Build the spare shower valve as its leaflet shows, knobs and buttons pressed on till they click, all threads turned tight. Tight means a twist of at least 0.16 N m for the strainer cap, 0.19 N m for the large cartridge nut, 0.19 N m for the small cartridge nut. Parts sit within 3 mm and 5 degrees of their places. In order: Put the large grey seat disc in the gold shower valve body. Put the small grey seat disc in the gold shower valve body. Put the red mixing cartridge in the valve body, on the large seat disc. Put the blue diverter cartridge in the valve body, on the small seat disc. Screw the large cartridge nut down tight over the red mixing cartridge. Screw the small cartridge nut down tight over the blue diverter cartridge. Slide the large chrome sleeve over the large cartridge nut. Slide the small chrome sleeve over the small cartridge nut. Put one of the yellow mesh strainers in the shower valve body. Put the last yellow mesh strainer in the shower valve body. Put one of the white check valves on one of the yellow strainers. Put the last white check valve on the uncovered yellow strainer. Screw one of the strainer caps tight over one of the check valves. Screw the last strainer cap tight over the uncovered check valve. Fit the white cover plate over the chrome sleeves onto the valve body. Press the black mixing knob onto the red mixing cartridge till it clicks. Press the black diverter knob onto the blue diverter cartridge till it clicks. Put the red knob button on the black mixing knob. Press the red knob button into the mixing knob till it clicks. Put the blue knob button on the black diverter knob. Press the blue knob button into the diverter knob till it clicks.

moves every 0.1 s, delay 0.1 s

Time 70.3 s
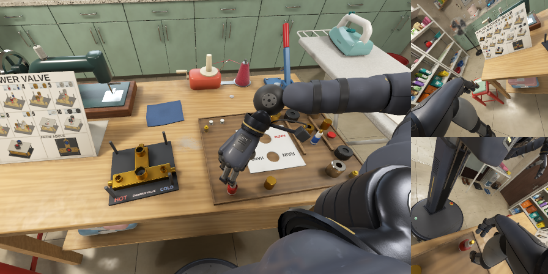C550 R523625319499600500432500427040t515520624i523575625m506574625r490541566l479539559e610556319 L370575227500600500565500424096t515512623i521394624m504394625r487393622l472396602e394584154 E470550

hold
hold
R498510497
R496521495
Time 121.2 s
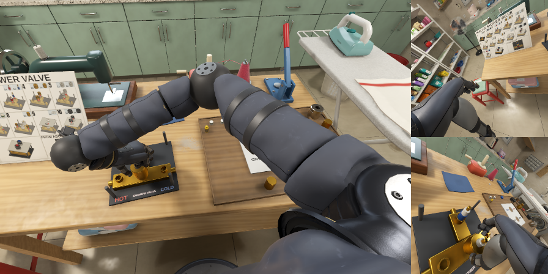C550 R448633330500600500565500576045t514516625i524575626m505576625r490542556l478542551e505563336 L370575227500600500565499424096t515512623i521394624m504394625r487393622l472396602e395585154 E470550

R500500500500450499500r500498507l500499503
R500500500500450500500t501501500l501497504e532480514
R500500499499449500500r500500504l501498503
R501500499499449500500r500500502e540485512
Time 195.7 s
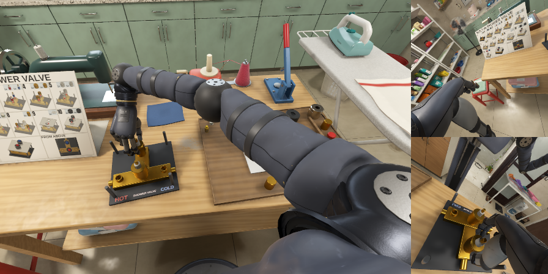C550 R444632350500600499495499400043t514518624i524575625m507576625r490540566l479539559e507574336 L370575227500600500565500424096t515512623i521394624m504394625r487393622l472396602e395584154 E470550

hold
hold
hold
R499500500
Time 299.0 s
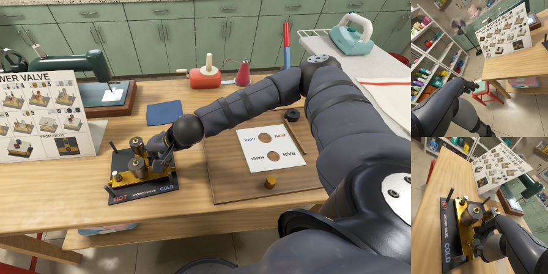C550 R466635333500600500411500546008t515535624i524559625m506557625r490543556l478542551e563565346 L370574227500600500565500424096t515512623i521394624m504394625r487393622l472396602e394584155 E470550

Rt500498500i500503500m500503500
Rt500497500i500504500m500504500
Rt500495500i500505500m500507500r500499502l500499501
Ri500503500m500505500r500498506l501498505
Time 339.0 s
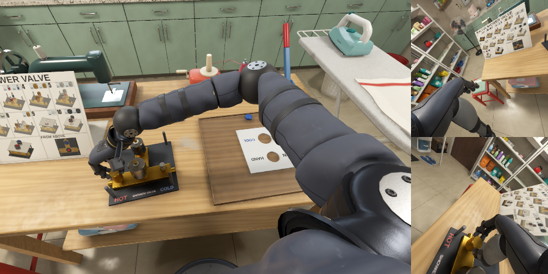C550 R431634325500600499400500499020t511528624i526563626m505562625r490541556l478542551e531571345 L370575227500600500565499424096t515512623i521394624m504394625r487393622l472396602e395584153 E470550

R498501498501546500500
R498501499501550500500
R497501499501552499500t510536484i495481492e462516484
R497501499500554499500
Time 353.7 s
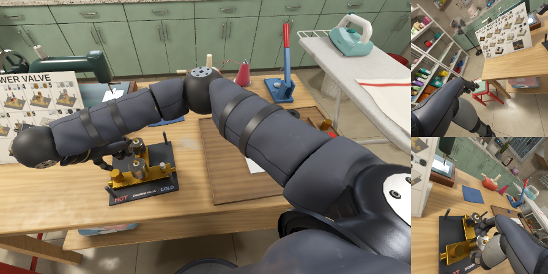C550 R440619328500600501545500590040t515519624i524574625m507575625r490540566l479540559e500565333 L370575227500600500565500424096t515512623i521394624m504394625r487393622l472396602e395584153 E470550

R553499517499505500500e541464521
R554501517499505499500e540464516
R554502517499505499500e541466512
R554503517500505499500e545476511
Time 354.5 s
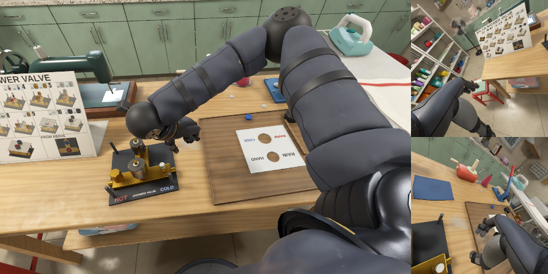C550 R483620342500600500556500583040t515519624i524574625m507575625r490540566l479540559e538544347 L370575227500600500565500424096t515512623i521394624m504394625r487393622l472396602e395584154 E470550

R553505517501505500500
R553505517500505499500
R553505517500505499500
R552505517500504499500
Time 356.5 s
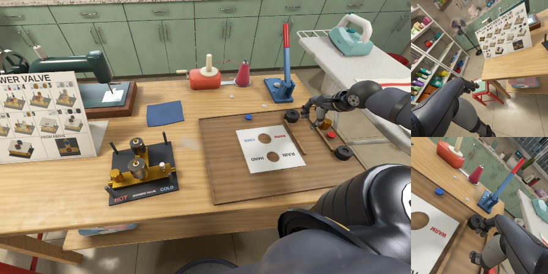C550 R598632378500600499489501599040t515519624i524574625m507575625r490540566l479540559e628562282 L370575227500600500565500424096t515512623i521394624m504394625r487393622l472396602e395584154 E470550

R545504515501482500500e497504513
R541504513501482500500e495507520
R531503510500481500500
R521501508501481500500
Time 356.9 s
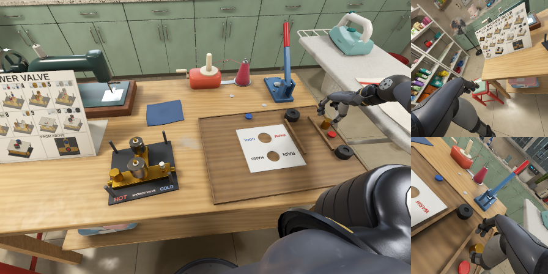C550 R618633385500600499463501593040t515519624i524574625m507575625r490540566l479540559e626563288 L370574227500600500565500424096t515512623i521394624m504394625r487393622l472396602e394583154 E470550

R512501504501487499500
hold
hold
hold
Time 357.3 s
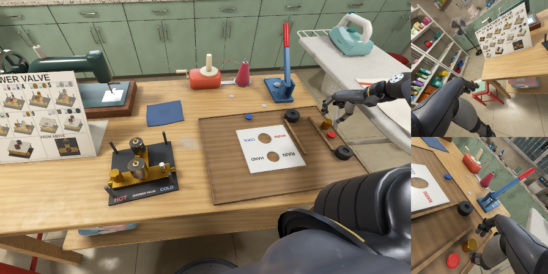C550 R624634387500600500447500585040t515519624i524574625m507575625r490540566l479540559e624564294 L370575227500600500565500424096t515512623i521394624m504394625r487393622l472396602e395584153 E470550

hold
R500506500
R499511500
R499511500
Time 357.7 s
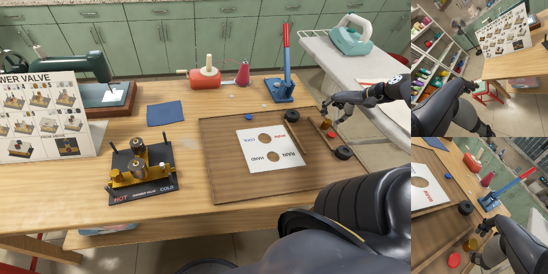C550 R624636387500600500447500585040t515519624i524574625m507575625r490540566l479540559e624564294 L370575227500600500565500424096t515512623i521394624m504394625r487393622l472396602e394584154 E470550

R500510500
R500508500
R500507500
hold
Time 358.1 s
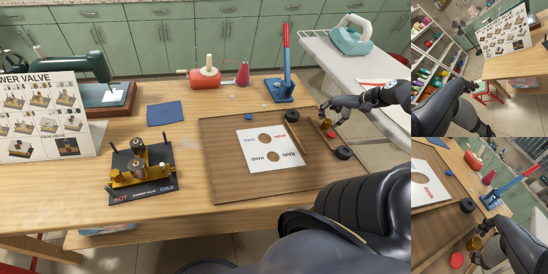C550 R624640387500600500447500585040t515519624i524574625m507575625r490540566l479540559e624565296 L370575227500600500565500424096t515512623i521394624m504394625r487393622l472396602e394584154 E470550

hold
hold
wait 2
R500501500t500504500i500496500m500496500
Rt500505500
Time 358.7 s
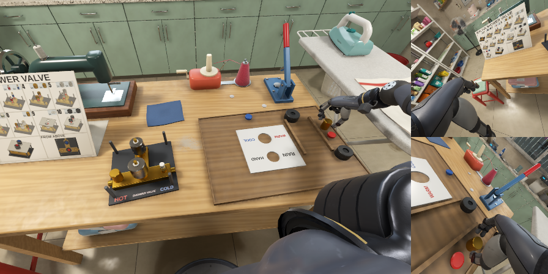C550 R624640387500600500447500585040t515519624i524574625m507575625r490540566l479540559e623565296 L370575227500600500565500424096t515512623i521394624m504394625r487393622l472396602e394584154 E470550

R499501500i500496500m500496500
Rt500503500i500496500m500496500
R500500500t500503500i500496500m500496500
Ri500496500m500496500
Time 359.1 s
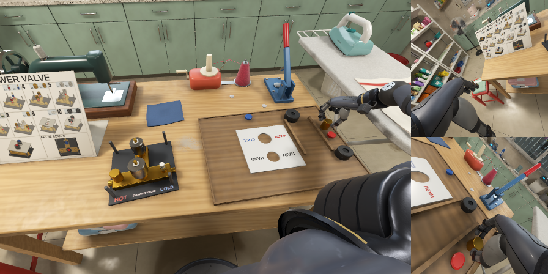C550 R624641387500600500447500585029t516524624i524569625m507569625r490540566l479540559e623565296 L370575227500600500565500424096t515512623i521394624m504394625r487393622l472396602e394584154 E470550

Rt499503500i500496500m500496500
Rt499498500i500496500m499500500
Ri500495500
Rt500504499i499499499m500498499
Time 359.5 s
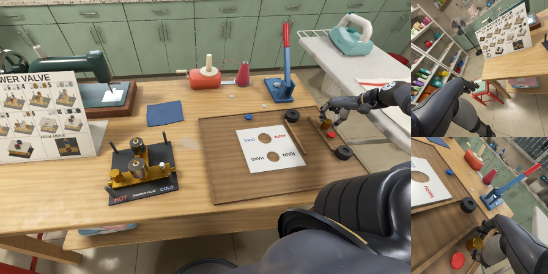C550 R624641387500600500447500585027t515524624i524564625m506567625r490540566l479540559e623565296 L370575227500600500565500424096t515512623i521394624m504394625r487393622l472396602e395584154 E470550

Rt501513497i499496498m500494498r500501498l500500498
Rt501514497i499496498m500493498r500500497
Rt501511498i499495499m500495499r500500497l500500497
Rt501512497i499494498m500494498r500500497
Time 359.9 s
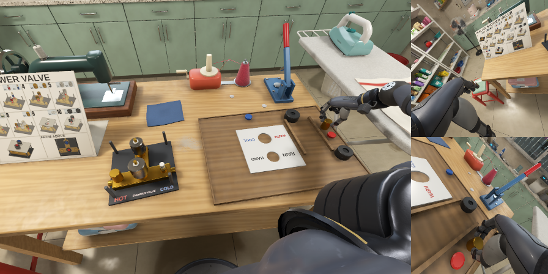C550 R624641387500600500447500585023t515527624i524564625m506566625r490540563l479540557e623565296 L370575227500600500565500424096t515512623i521394624m504394625r487393622l472396602e394584154 E470550

R500494500t501514496i499492498m500492497r500500497l501501498
R499483500t501515496r500500497l501501498
R499481499500497500500r500500497l500501498
R499489499500494500500l500500498
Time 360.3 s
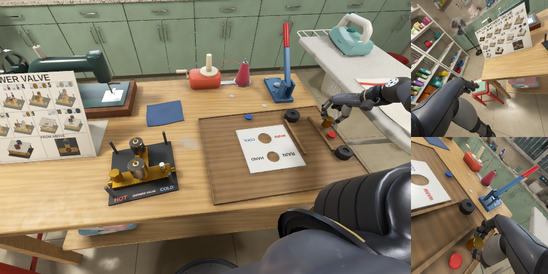C550 R624638387500600500447500585022t515527624i524563625m506566625r490540560l479540555e624564295 L370575227500600500565500424096t515512623i521394624m504394625r487393622l472396602e394584153 E470550

R489493496500492500500t501517496i498492498m499490497r500501497l500500498
R470489491499491500500t501519494i498491497m499489496l500501498
R456487485499490500500t501521494i498490497
R449490482500490500500r499501499l500501499
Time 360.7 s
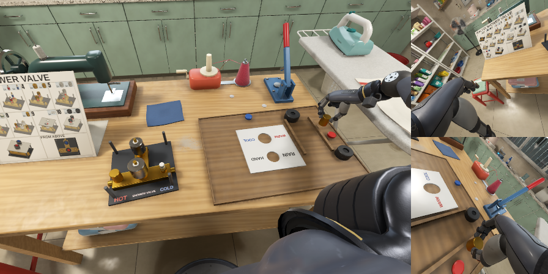C550 R615632384500600500436501577022t515527624i524563625m506565625r490541557l478541552e624564292 L370575227500600500565500424096t515512623i521394624m504394625r487393622l472396602e394584153 E470550

R448494482500491501500e504501485
R448496483500491501500r500502499l500500499e502503492
R448496483500491501500
R448496483500491501500
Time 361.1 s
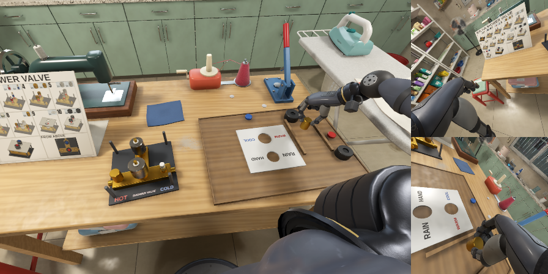C550 R593630376500600500426500567022t515527624i524563625m505565625r490543556l478542551e626565287 L370575227500600500565500424096t515512623i521394624m504394625r487393622l472396602e394584154 E470550

R449496482500491500500
R448496482500491500500
R448496483499491501500
R448496483499490501500e496498514
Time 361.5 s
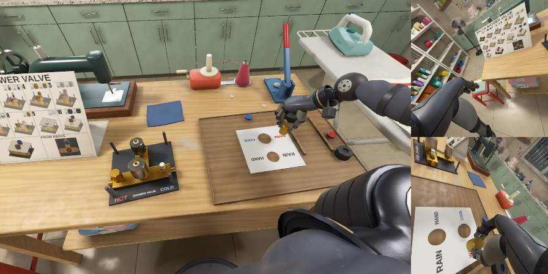C550 R573629370501600501419500558022t515527624i524563625m505565625r490543556l478542551e626563288 L370575227500600500565500424096t515512623i521394624m504394625r487393622l472396602e395584154 E470550

R448496483500491500500e495499516
R448496483500491500500
R448496482500491501500
R449496482500491501500
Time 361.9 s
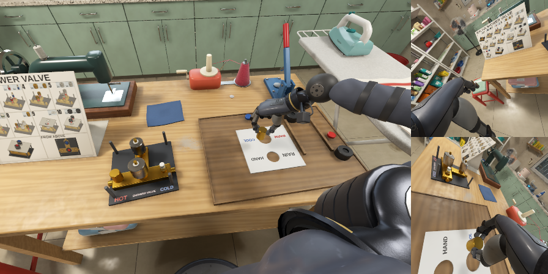C550 R547627361500600500410500544022t515527624i524563625m505565625r490543556l478542551e624561296 L370575227500600500565500424096t515512623i521394624m504394625r487393622l472396602e395584154 E470550

R449496482500491500500
R448496483500490500500
R448496483500490500500
R449496483500491500500
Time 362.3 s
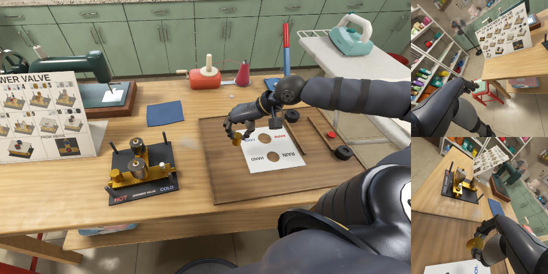C550 R527625354500600500406500533022t515527624i524563625m505565625r490543556l478542551e617559309 L370575227500600500565500424096t515512623i521394624m504394625r487393622l472396602e395584154 E470550

R449496483500491501500e469491537 Le500501500
R448496483500491501500
R448495483500491500500
R449496482500491500500
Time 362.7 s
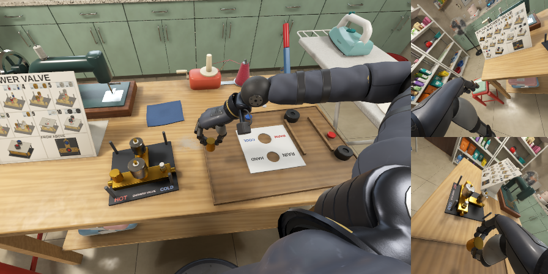C550 R505624347500600500402500519022t515527624i524563625m505565625r490543556l478542551e603555326 L370575227500600500565500424096t515512623i521394624m504394625r487393622l472396602e394584154 E470550

R449496482500491501500
R449497482500491501500
R451498484500492501500t500520494m500489495e452495523
R456499486500494500500e454495518
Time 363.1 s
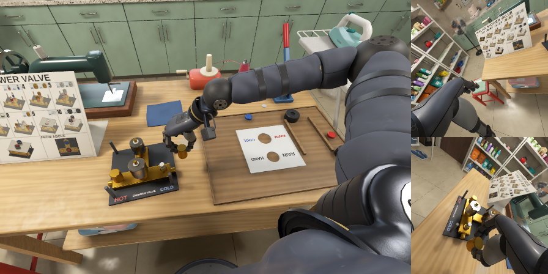C550 R480622338500600500400500504022t515527624i524563625m505565625r490543556l478542551e583553339 L370575227500600500565500424096t515512623i521394624m504394625r487393622l472396602e395584154 E470550

R465500488500495500500e463498513
R476501491500495501500e474500508 Le502499499
R487502495
hold
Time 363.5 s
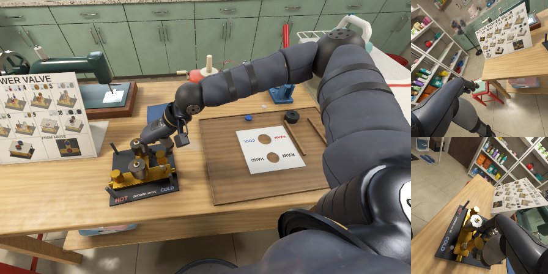C550 R466623334500600499400500496022t514527624i524563625m505565625r490543556l478542551e567552346 L370576227500600500565500424096t515512623i521394624m504394625r487393622l472396602e395584154 E470550

R499498501
hold
hold
hold
R501504499
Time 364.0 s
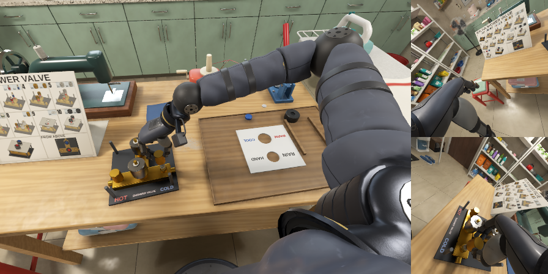C550 R465623334500600500400500496022t514527624i524562625m505565625r490543556l478542551e566552346 L370575227500600500565500424096t515512623i521394624m504394625r487393622l472396602e395584154 E470550

R501509498
R501513498
R500515500501499500500
R500516500
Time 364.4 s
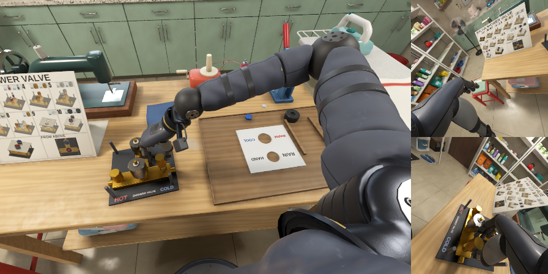C550 R466627333500600500400500496022t514527624i524562625m505565625r490543556l478542551e565554346 L370575227500600500565500424096t515512623i521394624m504394625r487393622l472396602e395584154 E470550

R500515500500500500500
R501511500
R501506500
R500502500
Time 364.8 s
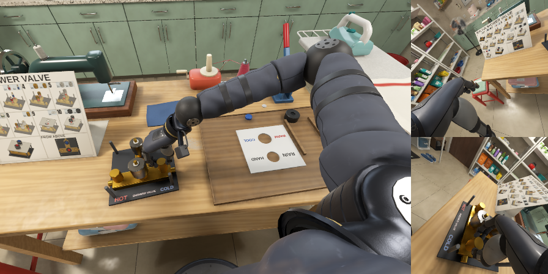C550 R466633333500600500400500496022t514527624i524563625m506565625r490543556l478542551e564557346 L370575227500600500565500424096t515512623i521394624m504394625r487393622l472396602e395584154 E470550

hold
hold
R500501501500510500500t502525491i498490496m500487494
R500501501500521500500t503533487i498486495m500483492
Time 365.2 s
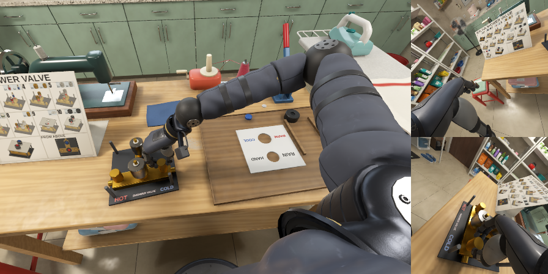C550 R466633333500600500400500498022t514527624i524562625m506565625r490543556l478542551e564558346 L370575227500600500565500424096t515512623i521394624m504394625r487393622l472396602e395584154 E470550

R500501502500531499500t504534486i497485495
R499501502500539500500
R499501502501546500500m499482492
R500501502501549500500
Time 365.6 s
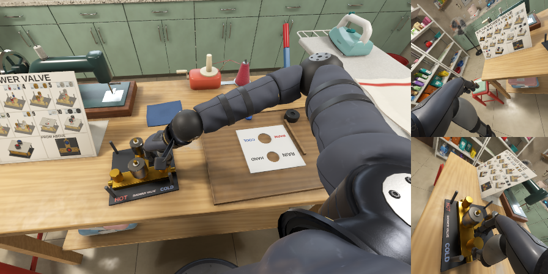C550 R465633333500600500411500546021t515528624i524562625m506565624r490543556l478542551e564565346 L370575227500600500565500424096t515512623i521394624m504394625r487393622l472396602e394584154 E470550

R500501502500550500500i498485494
R500501502500551500500e454518499
R500501502500551499500
R500501502500550499500e452514494
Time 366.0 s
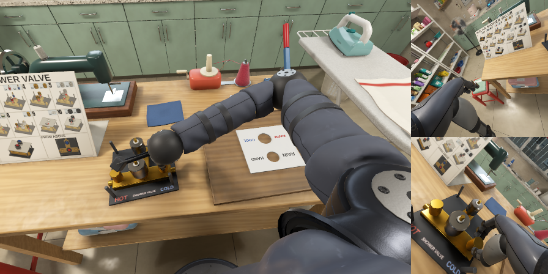C550 R465633333499600500467500594021t515527624i524562625m506564624r490543556l478542551e549574346 L370575227500600500565500424096t515512623i521394624m504394625r487393622l472396602e395584154 E470550

R500501501500550499500e452499495
R501501501500550498500e453483496
R501501501500551498500e456474495
R501500500500550499500e462471494
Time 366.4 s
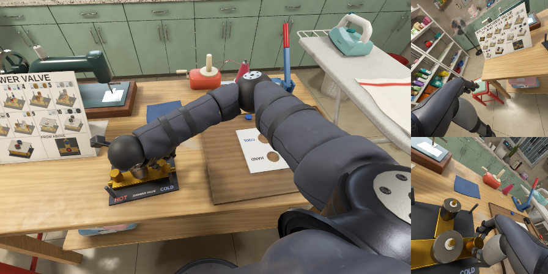C550 R465633334499600500540501592021t514527624i525561625m506564624r490543556l478542551e529574344 L370575227500600500565500424096t515512623i521394624m504394625r487393622l472396602e395584154 E470550

R501500500500535499500e475480495
R501500500499515499500
hold
hold
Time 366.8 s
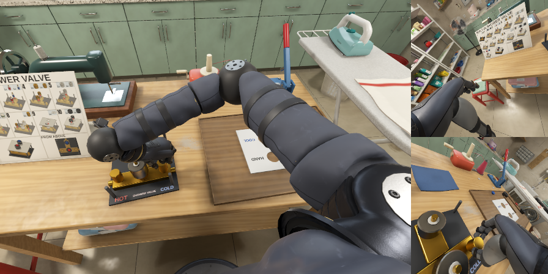C550 R466633334500600500574500568021t514528624i525562625m506565625r490543556l478542551e519567342 L370575227500600500565500424096t515512623i521394624m504394625r487393622l472396602e395584154 E470550

R500499500500495500500t504531488i497488496m499484493e500491501
R500499500500488500500t502514496i499494498m500492497e501485502
R500499499500480500500t500499500i501500500m501500500
R500499500500473500500t499498500i500501500m501502500
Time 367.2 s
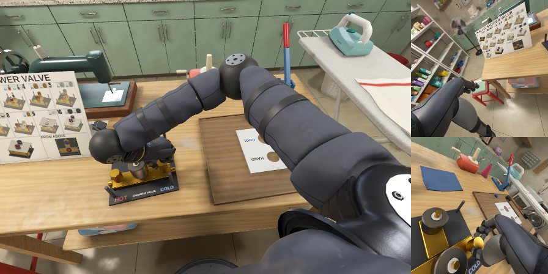C550 R465633334500600500568500574021t515527624i524562625m505565625r490543556l478542551e519563343 L370575227500600500565500424096t515512623i521394624m504394625r487393622l472396602e395584154 E470550

R500499500500465500500t499497500i500503500m500503500
R500499500500457500500t499497500i500504500m500504500e522482507
R501500499500454500500t500497500i500505500m500504500r500499502l500499501
R501500499500453500500t500499500i499504500m500502500r500498506l501498505e534483507
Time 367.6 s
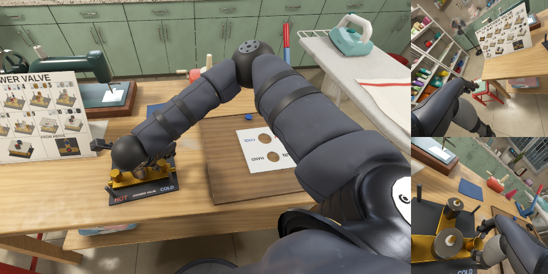C550 R465633334500600500514500599030t514523624i525566625m506569625r490543556l478542551e526558345 L370575227500600500565500424096t515512623i521394624m504394625r487393622l472396602e395584154 E470550

R500500500500453500500i499503500r500499505l500499504
R500499500499453500500r500499503l501498504e541483504
R500499500499453501500r500498504l501498503
R500500500500454501500l501499503e537487499
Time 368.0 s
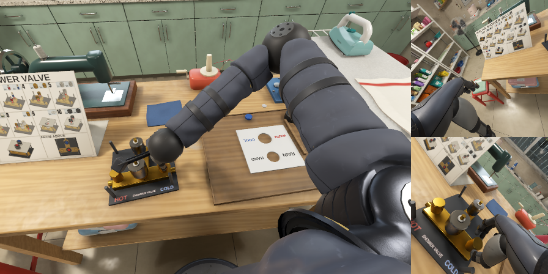C550 R465633333501600500446501584033t514522624i524570625m506571625r490541561l479539556e541551348 L370575227500600500565500424096t515512623i521394624m504394625r487393622l472396602e394584154 E470550

R501501500500454501500
R500500500499454500500t501501500r500500502l500500501e520475496
R500500500499456500500l500500501
R500500500499459500500r500501501
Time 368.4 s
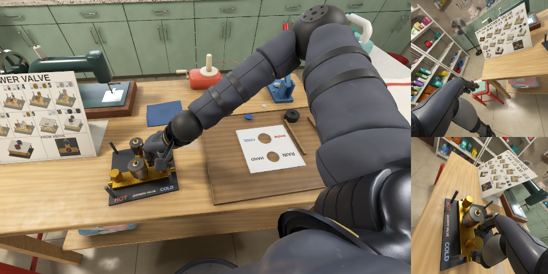C550 R465633333501600500407501537033t515523624i524570625m506571625r491539565l479539558e553543347 L370575227500600500565500424096t515512623i521394624m504394625r487393622l472396602e394584154 E470550

R499499501499471501500l500501501
R498497504
hold
R501500501500500500500
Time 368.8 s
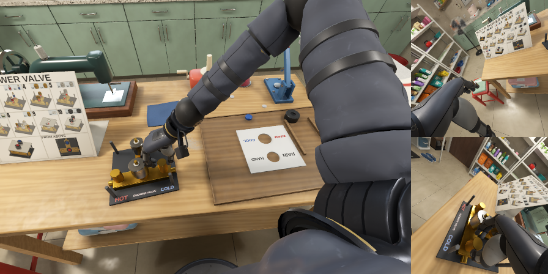C550 R466633333500600500400500496033t515523624i524570625m506571625r491540566l479539559e545528343 L370576227500600500565500424096t515512623i521394624m504394625r487393622l472396602e395584154 E470550

hold
R499500500500501500500t500505500i500496500m500496500
R499501499500504500500
R500501500500504500500t499500500i500496500m500496500e514515505
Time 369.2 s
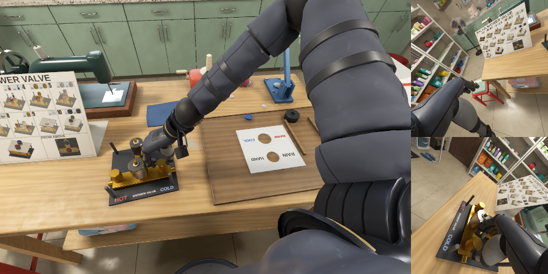C550 R465633333500600500400500497029t515524625i524568625m506568625r491540566l479539559e545528343 L370575227500600500565500424096t515512623i521394624m504394625r487393622l472396602e395584154 E470550

R501500501500503500500i500496500m500496500e512513504
R500500500500504500500i500496500m500496500e511513504
R500500499500506500500i500501500m500496500e513517504
R500501499500512500500t501510498i499497499m500497499
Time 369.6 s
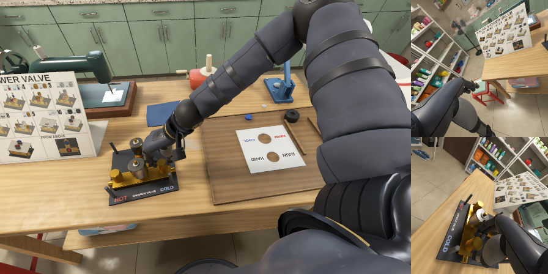C550 R465633333500600500400500503026t514523624i524564625m506564625r491540566l479539559e550534345 L370575227500600500565500424096t515512623i521394624m504394625r487393622l472396602e395584154 E470550

R501501500500520500500t503524493i498491497m500492496r499500497l500500498
R501500501500531500500t504534487i498485495m499486493
R500500501500541500500t505535486i497484494m499484492r500500497l501500497e497532504
R499500501500546500500t505533487r500500497
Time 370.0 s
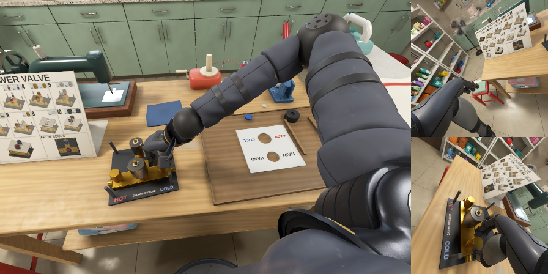C550 R465633333501600499408501539021t514528623i524564625m506564625r490540563l478539558e556547347 L370575227500600500565500424096t515512623i521394624m504394625r487393622l472396602e394584154 E470550

R499499501501547500500t504533487i497483494m500483492l501501498
R499499501501547500500r500500497l500500498e461516501
R499500501501547500500l500500498
R500500501500547499500t505534486r500501497l500500498e454508496
